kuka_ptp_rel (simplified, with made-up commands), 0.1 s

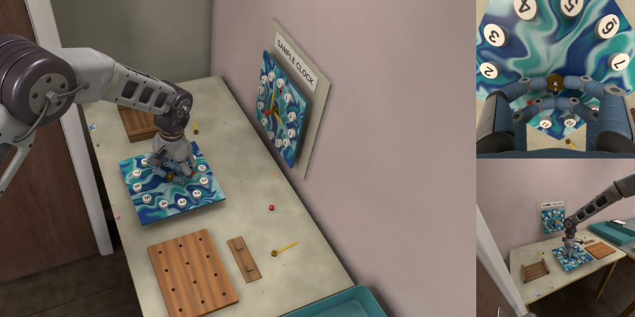R joints -31 47 87 0 47 -103, 838 331 833, -1 0 -100, -69 72 0, 20, tips 19 -18 131, 18 18 130, -18 6 131, -18 -5 131. Torso joints 371. Base. Camera 630 -412 1723, 32 60 -73, 91 -40 7

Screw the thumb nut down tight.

PTP_REL {A1 0.47, A2 0.16, A3 -0.22, A4 0.15, A5 0.36, A6 12.15}
GRIP(4.7)
